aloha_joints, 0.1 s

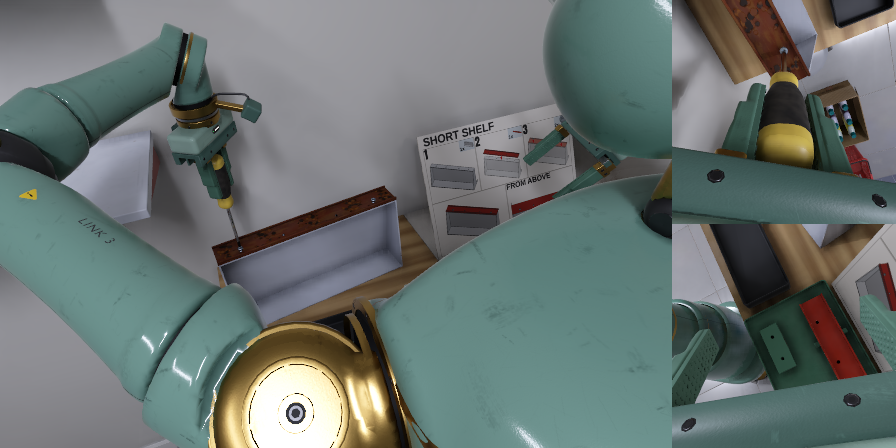R joints 31 62 -13 118 -109 101 -70, 397 -254 1146, 13 65 -75, 98 -20 0, 110. L joints 120 47 -112 87 -107 108 -120, 505 307 1191, 0 0 -100, -85 52 0, 29. Torso joints 423. Base. Camera -80 230 1568, 74 -15 -66, -25 -97 -7
[2.096, 0.826, -1.960, 1.511, -1.860, 1.883, -2.101, 0.26, 0.542, 1.090, -0.225, 2.065, -1.897, 1.766, -1.223, 1.00, 0.423, 0.000, 0.000, 0.000]

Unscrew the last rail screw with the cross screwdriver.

[2.092, 0.828, -1.959, 1.513, -1.861, 1.880, -2.097, 0.00, 0.541, 1.091, -0.224, 2.066, -1.897, 1.766, -1.223, 1.00, 0.423, 0.000, 0.000, 0.000]
